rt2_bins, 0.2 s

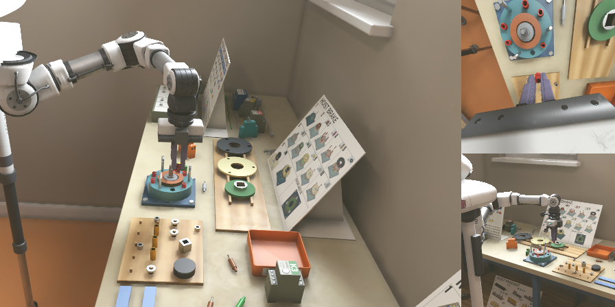R 702 -193 146, 0 0 -100, 100 9 0, 12. Base. Camera 692 -1167 684, 13 88 -45, 99 -9 11

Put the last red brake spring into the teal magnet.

0 122 148 110 128 127 136 235 128 128 128
